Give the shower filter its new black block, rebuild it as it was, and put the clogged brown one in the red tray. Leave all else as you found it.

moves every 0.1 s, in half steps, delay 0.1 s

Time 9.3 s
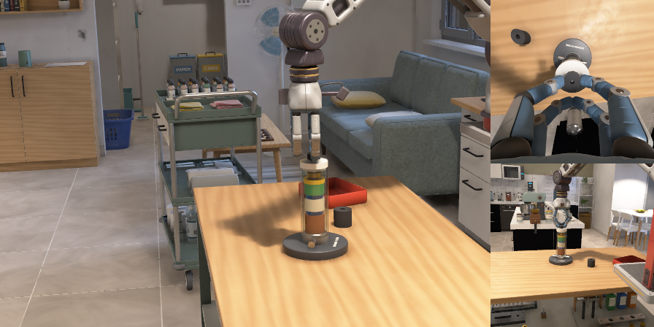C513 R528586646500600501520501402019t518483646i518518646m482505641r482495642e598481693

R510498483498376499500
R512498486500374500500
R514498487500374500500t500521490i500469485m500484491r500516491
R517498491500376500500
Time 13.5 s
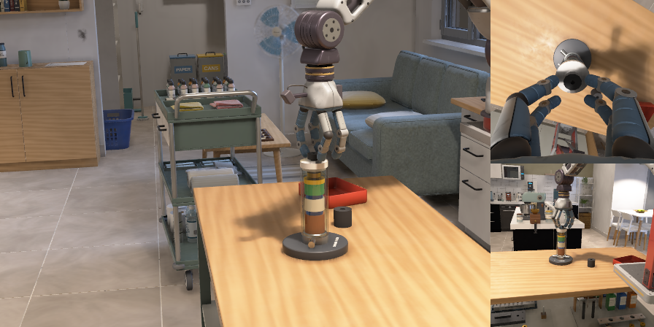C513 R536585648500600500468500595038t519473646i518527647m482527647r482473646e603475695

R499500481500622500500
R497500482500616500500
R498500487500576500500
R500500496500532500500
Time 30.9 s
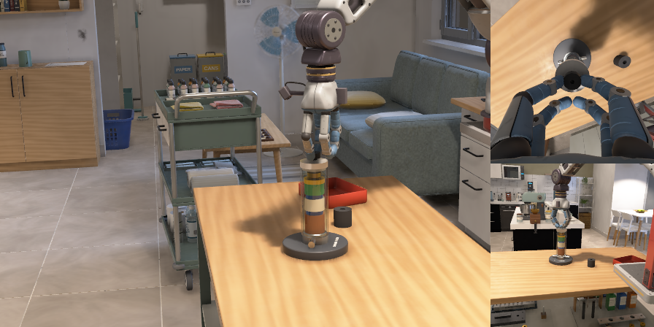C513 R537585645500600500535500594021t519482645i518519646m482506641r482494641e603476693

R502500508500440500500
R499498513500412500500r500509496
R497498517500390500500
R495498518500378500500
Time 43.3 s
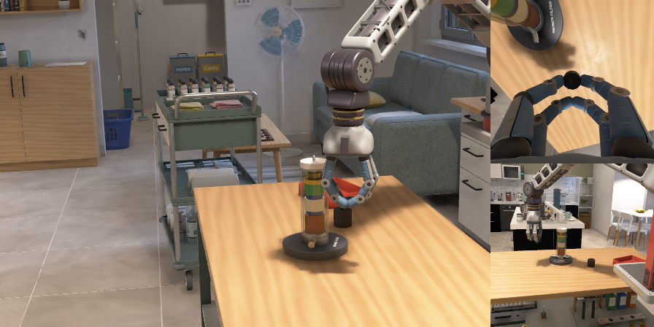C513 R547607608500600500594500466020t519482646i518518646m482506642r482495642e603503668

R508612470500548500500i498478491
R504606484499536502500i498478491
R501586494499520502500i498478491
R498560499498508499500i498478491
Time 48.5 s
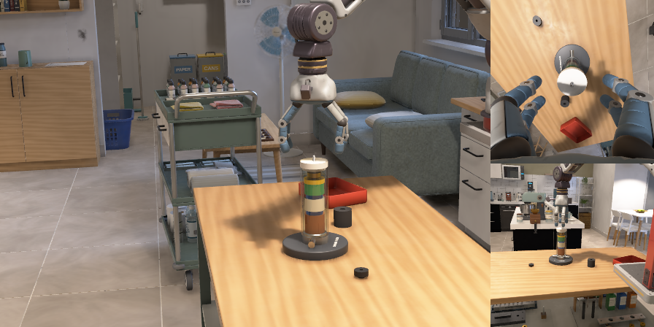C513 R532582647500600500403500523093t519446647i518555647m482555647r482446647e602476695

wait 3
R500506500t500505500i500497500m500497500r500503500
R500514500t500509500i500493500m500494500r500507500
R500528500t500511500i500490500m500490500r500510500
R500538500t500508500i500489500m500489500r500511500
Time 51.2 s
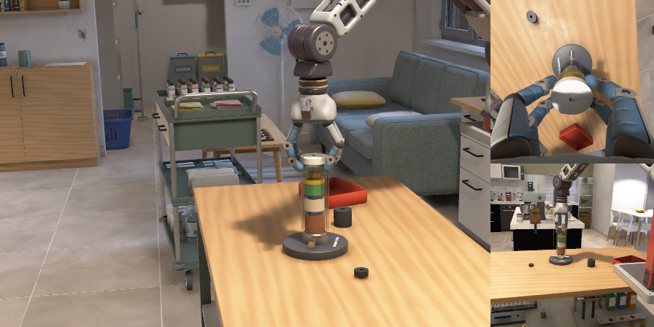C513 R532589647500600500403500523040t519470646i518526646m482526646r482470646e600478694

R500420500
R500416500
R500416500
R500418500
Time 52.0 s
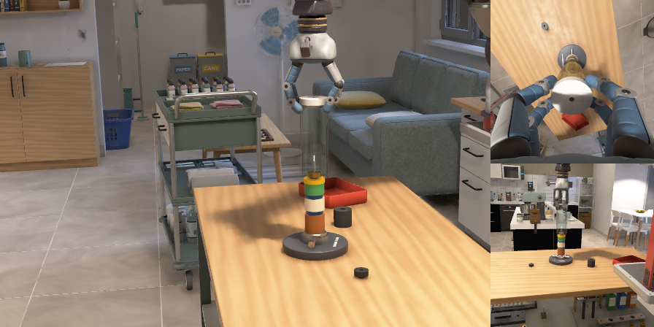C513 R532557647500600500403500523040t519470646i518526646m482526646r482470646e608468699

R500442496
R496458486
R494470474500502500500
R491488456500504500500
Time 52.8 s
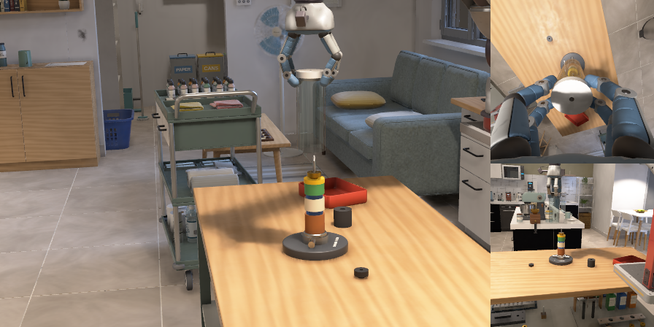C513 R529549632500600500404500527040t519470646i518526646m482526646r482470646e603479689

R484590431500510500500
R485602441500510500500
R489608450497512501500
R492612466497512501500
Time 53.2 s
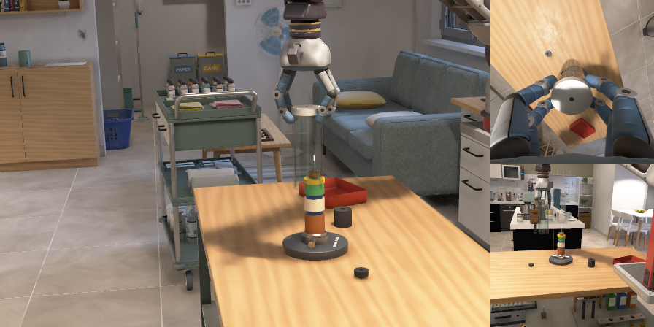C513 R526567619500600501406500534040t519470646i518526646m482526646r482470646e597496679

R494614474500510500500
R497612482500510500500
R496604486499508502500
R499584495
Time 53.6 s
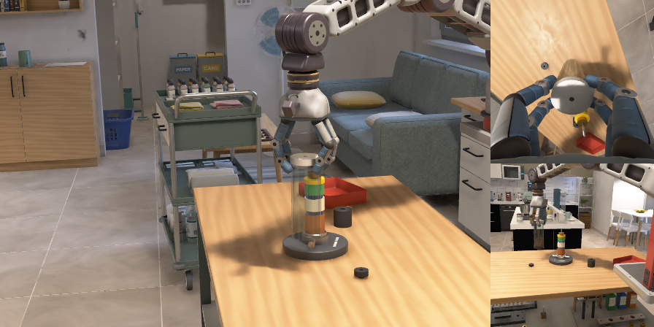C513 R525590614500600500409500541040t519470646i518526646m482526646r482470646e594508675

R499568497500502500500
R500544500
R500526500
R499510502i501477492m501477492r501528490
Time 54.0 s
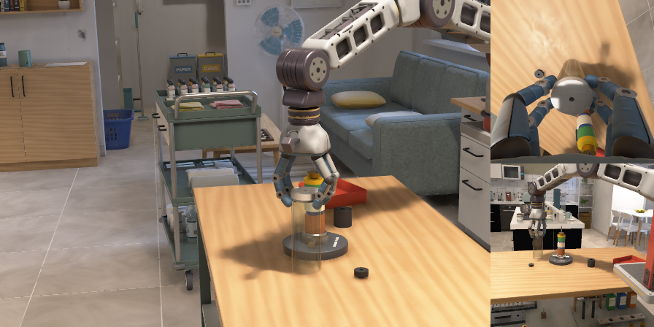C513 R525603613500600500409500542040t519470646i518526646m482526646r482470646e593513673

hold
R500502500
hold
hold
R500502500
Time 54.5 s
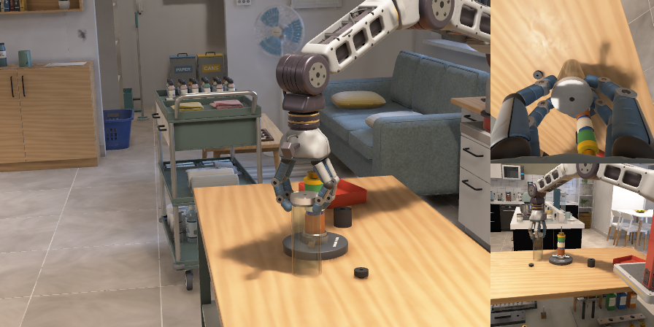C513 R525603614500600500409500542040t519470646i518526646m482526646r482471646e592513673

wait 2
R500502500500502500500t500507499i500488497m500488497r500514497
R500500500500506500500t500499500i500499500m500499500r500501500
Ri500501500m500501500r500499500
hold
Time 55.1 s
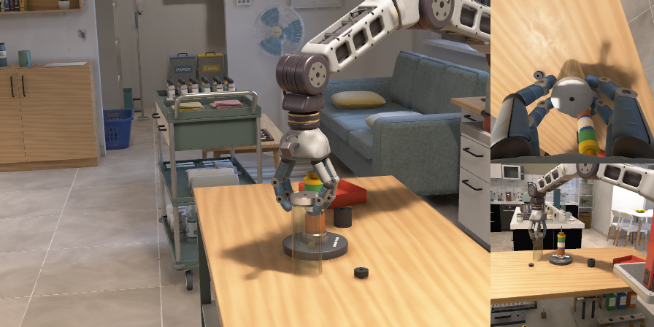C513 R525603614500600500410500545044t519468646i518528646m482528646r482469647e592513674

Rt500500499
Rt500499500i500501500m500501500r500499500
Rt500495500i500505500m500505500r500495500
Rt500490501i500512500m500513500r500491500
Rt499490501i500513500m500513500r500490500
Rt499495501i500508500m500508500r500494500
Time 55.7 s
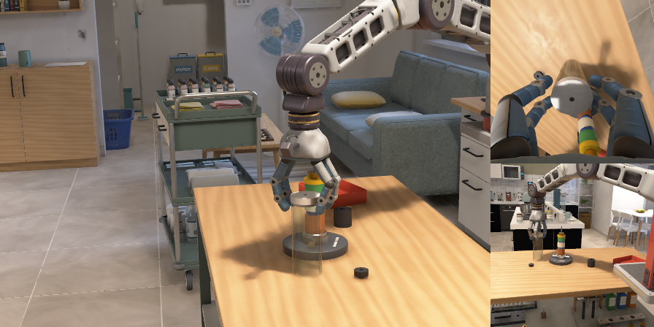C513 R525603614500600500411500545063t519459646i518538646m482538646r482461647e592513673

Rt499500500r500498500
R500494500t500499500i500503500m500503500r500498500
R500482500t500497500i500504500m500504500r500496500
R500460500
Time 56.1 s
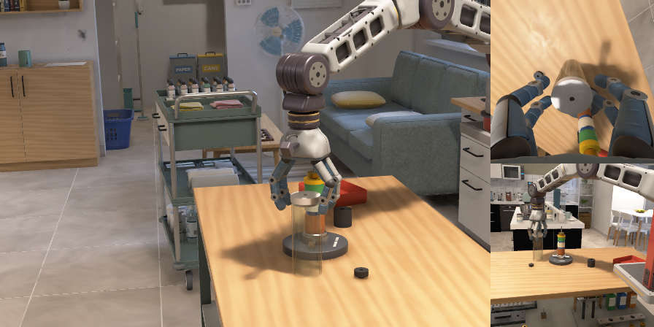C513 R525602614500600500411500545070t518457647i518543646m482543646r482457647e593512674

R499436502500502500500
R503420511500524500500t500499500
R509418528500562500500
R517424547500594500500
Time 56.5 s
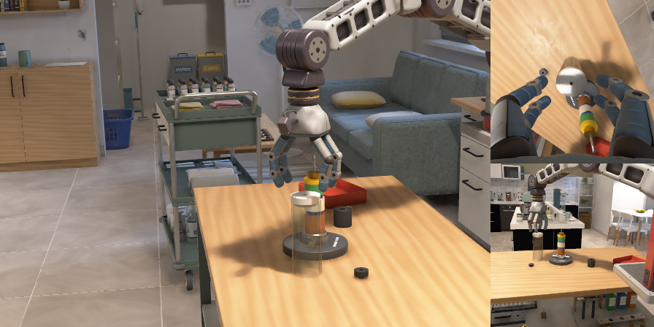C513 R526588616500600500420500560073t518455647i518545646m482544646r482455647e595503676

R524434562500610500500
R529448570500616500500
R529458574500618500500
R527474573501618498500
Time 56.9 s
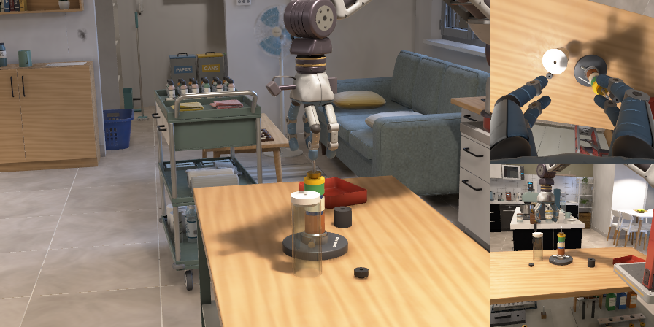C513 R531577629500600499486500599074t518455647i518545646m482544646r482455647e601484686

R527488573501616498500
R522506563501604498500
R514520547500580500500
R507532527502550501500
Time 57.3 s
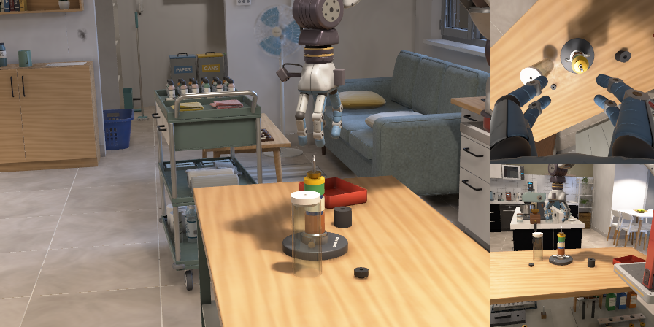C513 R535577642500600499554501584074t518455647i518545646m482545646r482455647e604475693

R504530514502522501500
R500522504501506498500
R499514502
R500506500500500500500
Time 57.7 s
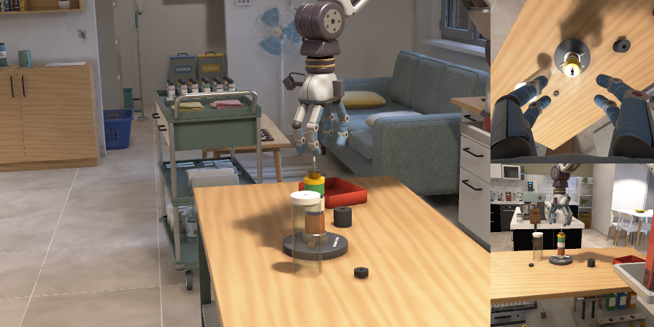C513 R536582644500600500562500578074t518455647i518545646m482545646r482455647e603475693

hold
hold
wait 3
R500508500t500504500i500496500m500496500r500504500
R500516500t500507500i500492500m500493500r500507500
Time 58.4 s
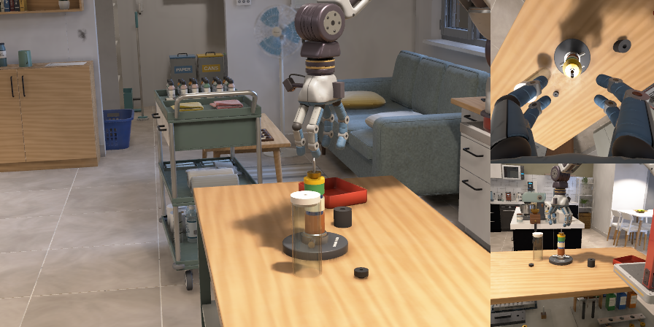C513 R536582644500600500562500578073t518455647i518545646m482544646r482455647e603475693

R500532500t500510500i500489500m500490500r500510500
R498542499500498500500t500511500i500489500m500489500r500511500
R498550499t500511500i500489500m500488500r500512500
R498548499t500511500i500489500m500488500r500512500
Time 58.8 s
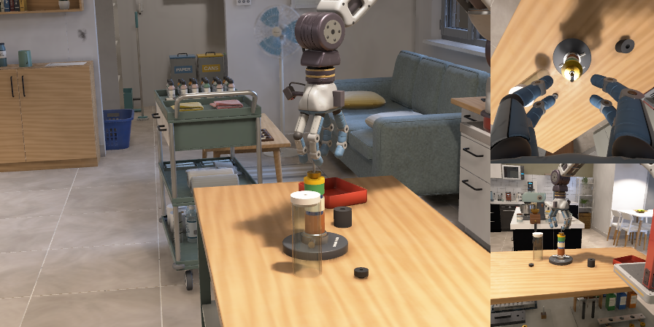C513 R536589644500600500562500579050t518467647i518533646m482533646r482466647e601479692

R500538500t500511500i500489500m500488500r500512500
R500524500t500511500i500489500m500489500r500512500
Rt500504499i500495499m500495499r500505499
R500504500t500514494i500479492m500480492r500520492
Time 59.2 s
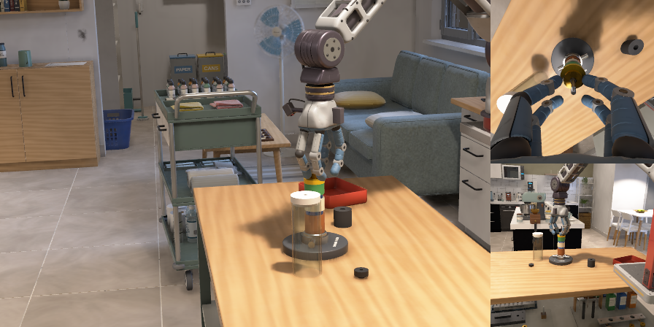C513 R536595644500600500561500579025t518481647i518522647m482520646r482480647e600481690

R500500500500498500500t500526486i500462479m500464479r500536479
Rt500534479i500452467m500458469r500542469
Rt500533480i500453468m500470478r500531478
Rt500535480i500451467m500468478r500532478
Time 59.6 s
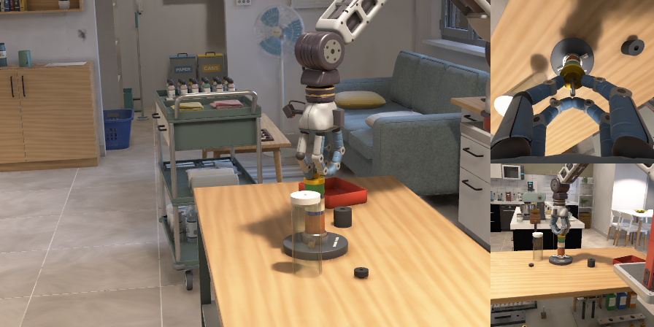C513 R536596644500600500561500579020t518483645i518520645m482504640r482495640e600481690

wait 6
Rt500533481i500452468m500469478r500531477
hold
hold
R502496504500464500500
R505496507500432500500
R505498507500438500500
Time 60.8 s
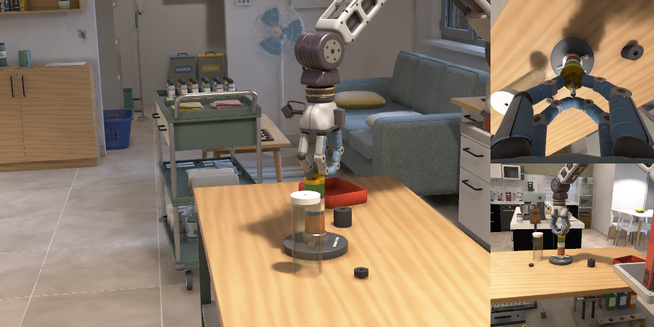C513 R536596644500600500542500591021t518483645i518520645m482504640r482495641e600481691

R502498504499468502500
hold
R500498500500498500500
hold
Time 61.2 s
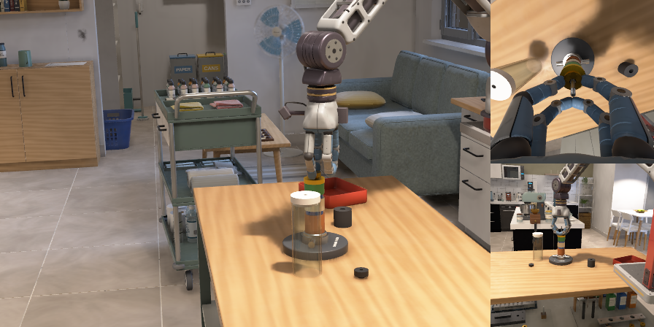C513 R537596645500600500529500596021t518483645i518520645m482504640r482495641e600480691

hold
R501498503500476500500t500532482i500454470m500471479r500530479
R501498507500450500500t500530485i500456473m500473482r500527482
R500498512499416502500t500528485i500457474m500475483r500526483
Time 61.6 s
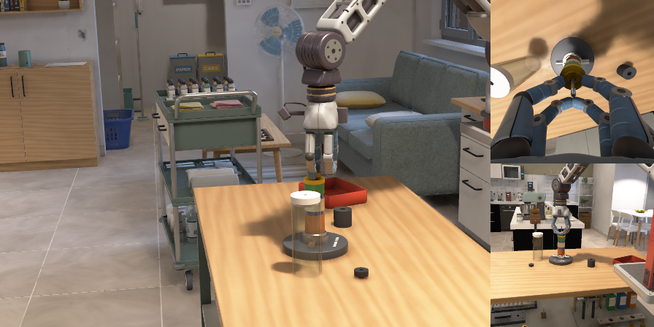C513 R537596646501600500513500599021t518483645i518520645m482504641r482495641e600480691

R498498515499392502500t500527486i500458476m500476484r500525484
R496498516500378500500t500527487i500459477m500477485r500524485
R491498516500374500500t501526487m500477486r500523486
R488498514500374500500i500460478
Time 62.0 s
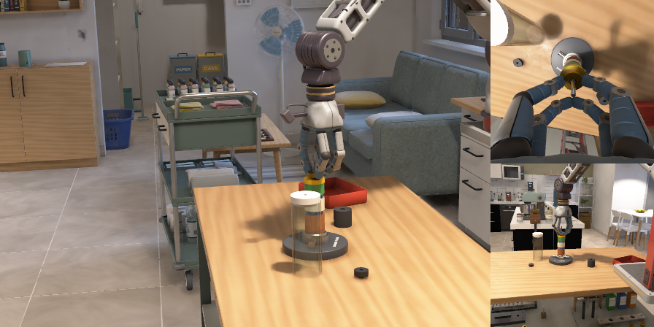C513 R536595649500600500439500580021t518483645i518520646m482504641r482495641e600479693

R485498510500374500500
R483498506500376500500m500478486
R480498503498376499500
R480498498498374499500t499525488m500478487r500522487
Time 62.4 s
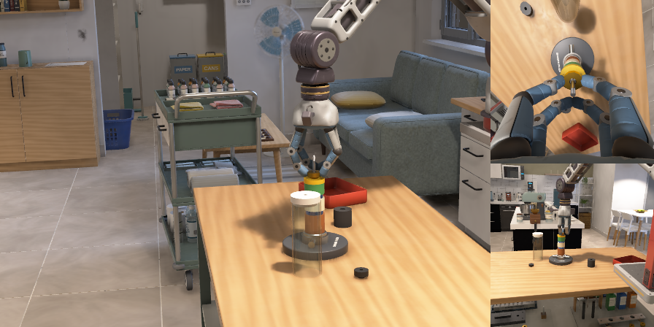C513 R533595651500600500400500506021t519483645i518520646m482505641r482495641e598480694

R481498494499374502500
R484498488499374502500
R486498488500376500500i500462479
R488498484500376500500
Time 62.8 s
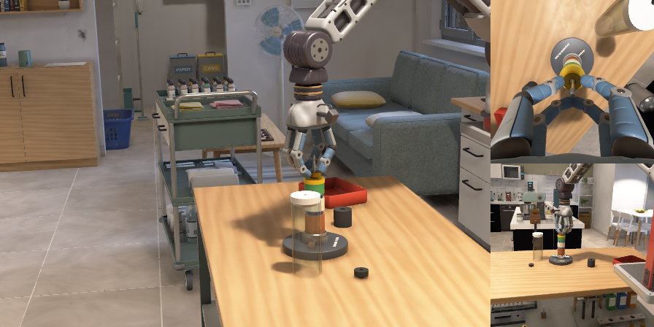C513 R529595650500600500431500428021t518482646i518519646m482505641r482495641e596482694

R492498482500374500500
R496498479500374500500
R500498479500374500500
R505498480500376500500
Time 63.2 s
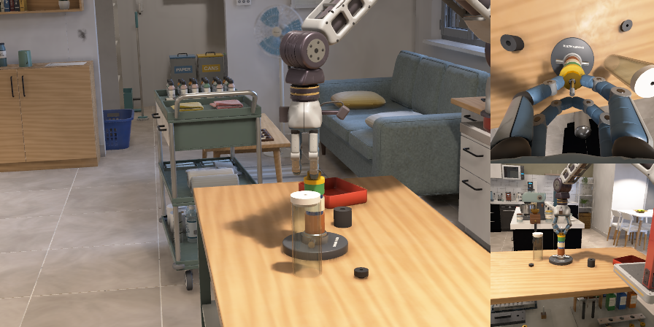C513 R528595646499600500510500400021t518482646i518519646m482505641r482495641e596484692

R508498482501376498500
R512498484501376498500
R513498485501374498500
R516498488498374499500
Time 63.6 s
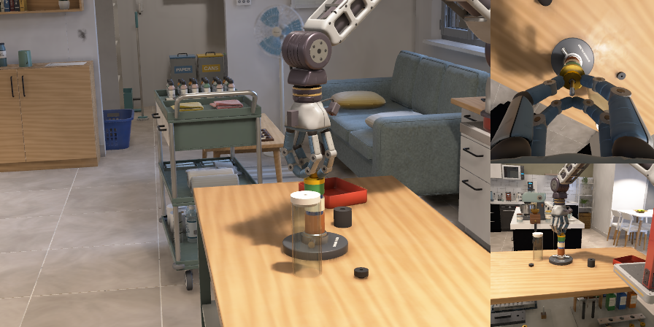C513 R530595643500600500582500442021t518482646i518519646m482505641r482495641e597485690

R518498492498376499500
R518498497500376500500
R519498499502384501500
R511498501500422500500
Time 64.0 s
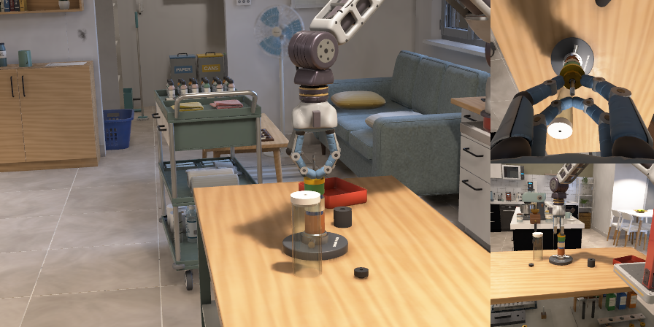C513 R533595642500600500597500523021t518482646i518519646m482505641r482495641e599483690

R504498500
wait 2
Rt500520491i499470486m500483491r500517491
R498498499500502500500t500507497i500489496m500494497r500506497
Rt500499500i500500501m500499500r500501500
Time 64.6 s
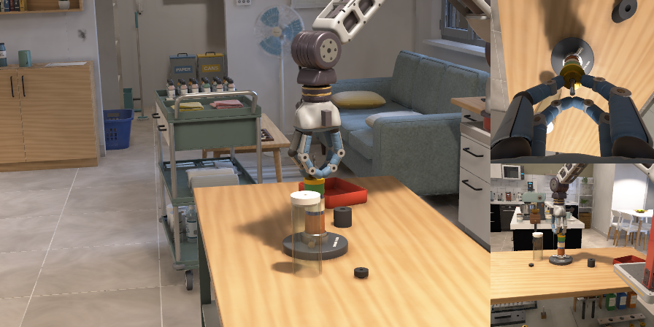C513 R534595642500600500593500536022t518482646i518520646m482505641r482494642e599483690

R498500499500506500500i500500499m500501500r500499500
R498500499500514500500t500499500i500500499
R497500498500528500500t500499500m500500499r500500499
R493500501500552500500t500497500i500501500m500502500r500498500
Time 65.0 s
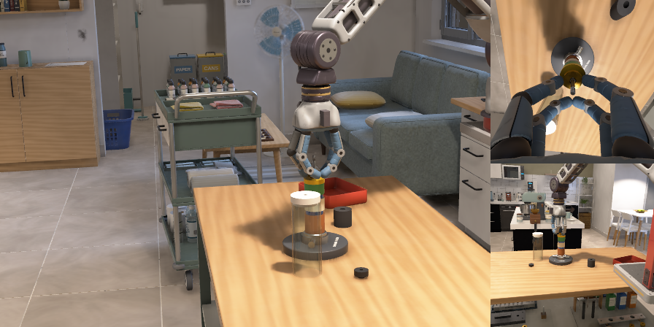C513 R533595642500600499596500527026t518480646i518522646m482507642r482492642e599483690

R488500500500576500500t500493500i500506500m500511502r500490502
R485500503501600498500t500492500i500510500m500517503r500484503
R484500504501614498500i500508500m500516503r500484503
R486502508500620500500i500503501m500512503r500488503
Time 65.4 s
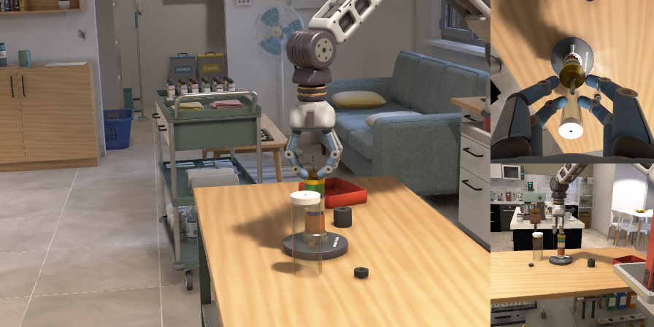C513 R530595642500600500593500464043t518472646i518530646m482521644r482479645e597485690

R487500511500622500500i500499501
R489500515500622500500i500497500m500504501
R491500516500622500500i500498500
R497500517500622500500r500499500
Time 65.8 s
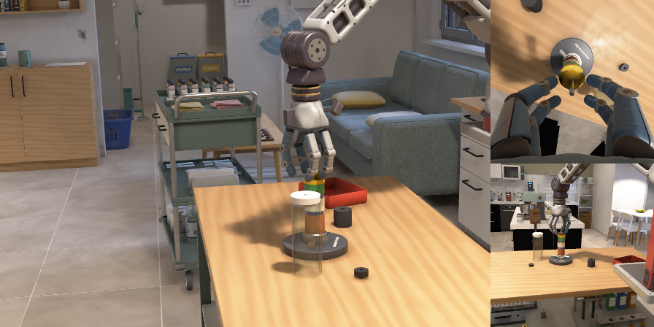C513 R528595645500600500536500407042t518471646i518529647m482528646r482473647e596485691

R499500518500624500500r500499500
R503500518500624500500
R504500516500622500500
R510500515500622500500
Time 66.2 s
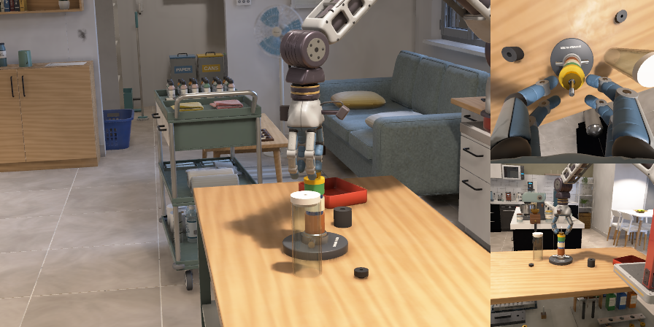C513 R529595648500600500453500412042t518471646i518529647m482528646r482472647e596483693

R514500512500622500500
R516498509500622500500
R515500506500622500500
R517500503500622500500
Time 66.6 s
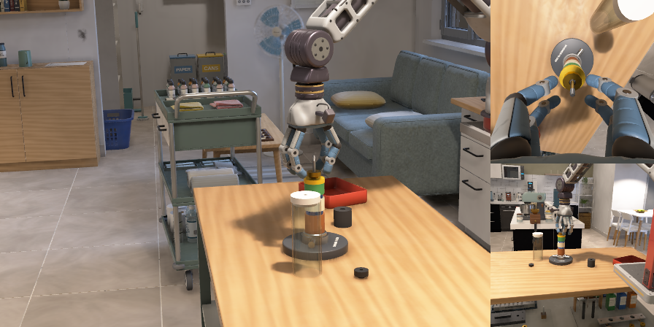C513 R531595651500600500403500476042t518471646i518529647m482528646r482472647e598481694

R519500499500622500500
R517500494500622500500
R517500491500624500500
R514500487500624500500
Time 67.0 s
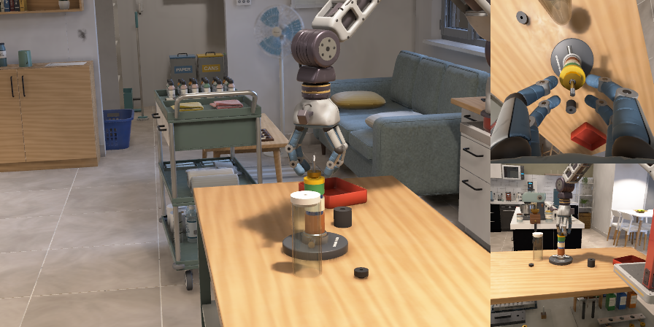C513 R535595650500600500418500557042t518471646i518529647m482528646r482472647e599479694

R512498486500622500500
R507500483500622500500
R504500484500622500500
R501500482500622500500
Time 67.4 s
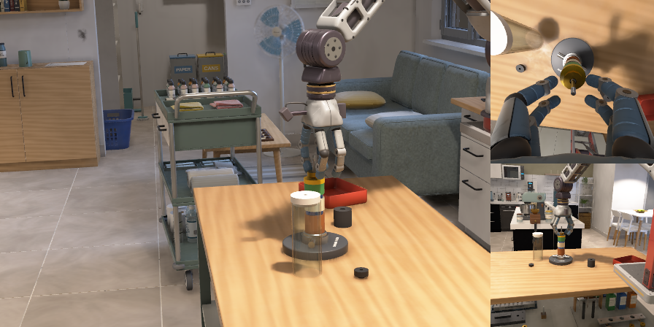C513 R537595647500600500489500599042t518471646i518529647m482528646r482472647e600479692

R498500483500616500500
R498500487500576500500
R498500496500532500500
R500500500
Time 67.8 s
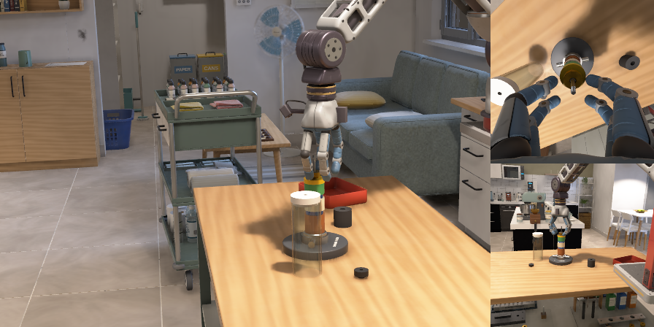C513 R537595644500600500542500591042t518471646i518529647m482528646r482472647e600480691

hold
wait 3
R500502500
hold
hold
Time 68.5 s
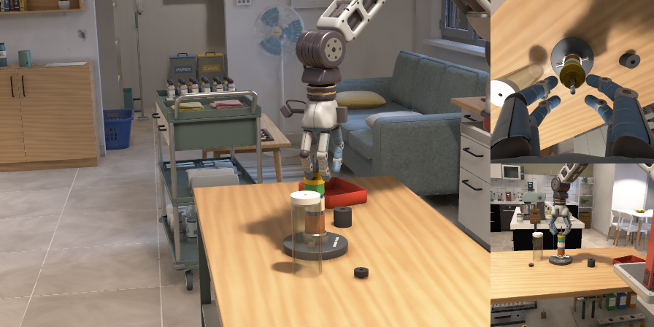C513 R537595644500600500542500591042t518471646i518529647m482528646r482472647e600480691

hold
R499500502t500501500i500498500m500499500r500502500
R499500502500498500500t500504500i500495500m500495500r500505500
Rt500508500i500491500m500492500r500508500
R500500500500496500500t500510500i500489500m500490500r500510500
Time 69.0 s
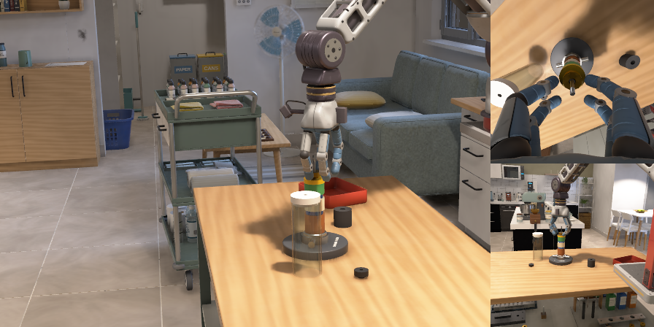C513 R536595645500600500541500591033t518475646i518524647m482524646r482476647e600480691

Rt500510500i500495500m500494500r500505500
R500500500500496500500t500504500i500500499m500496500r500505500
R500500500500492500500t501500500i500497499m500499500r500501500
R501500503500484500500t500506498i500487496m500492497r500509497
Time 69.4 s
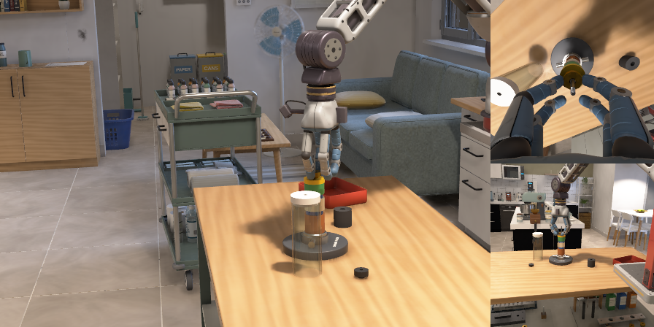C513 R536595645500600500538500592025t518481647i518522647m482518646r482483647e600480691

R501500505500464500500t500512495i500478492m500484493r500517493
R501500510500440500500t500516493i500474489m500479491r500521490
R499500513500412500500i500475490m500486494r500514493
R497500517500390500500t500516494i500474490m500490496r500510496
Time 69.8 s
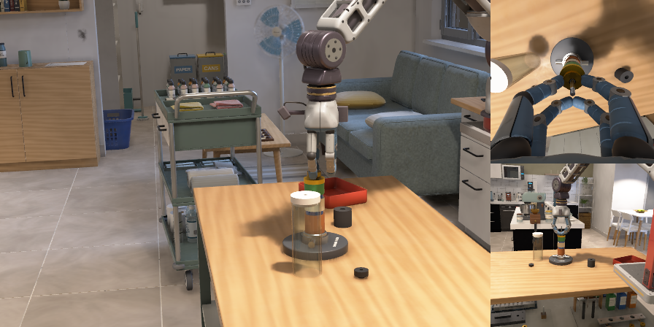C513 R537595646500600500501500600022t518482646i518520646m482506642r482495642e600480692

R495500518500378500500
R490498517500374500500
R487500515498374499500
R484500512498374499500
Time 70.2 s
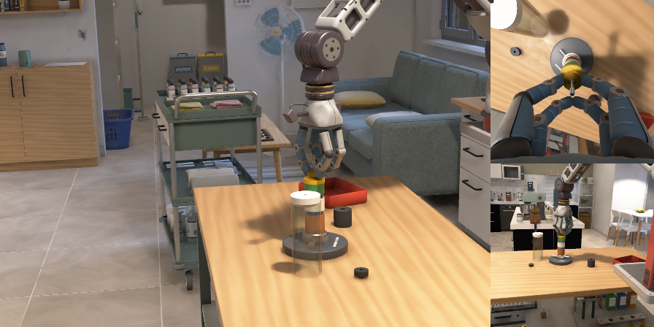C513 R535595650500600500425500566022t518481646i518519647m482506642r482495642e599479694

R482500508500374500500
R482500503500374500500
R482500499500374500500
R481500496500376500500
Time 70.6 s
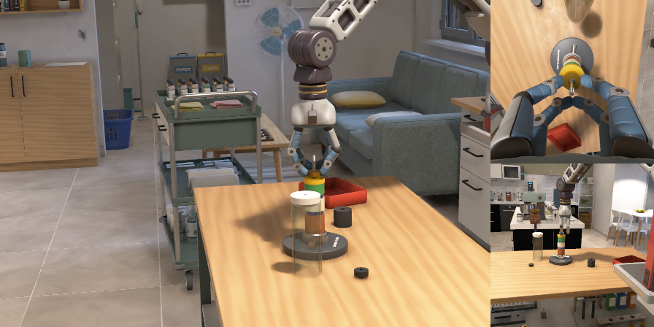C513 R532595651500600500401500486022t518481647i518519647m482506642r482495642e598480694

R482500492500376500500t500518493i500476490r500510495
R484500488500374500500
R487500486500374500500
R491500483500374500500
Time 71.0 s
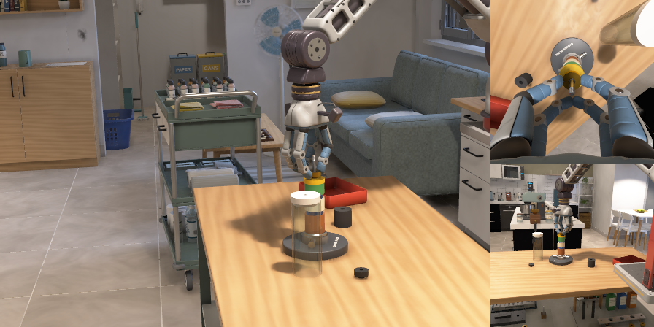C513 R529595649500600500447500415022t518481647i518519647m482506642r482495642e596483693

R495500481500374500500
R499500481500374500500
R504500481500376500500
R506500481500376500500
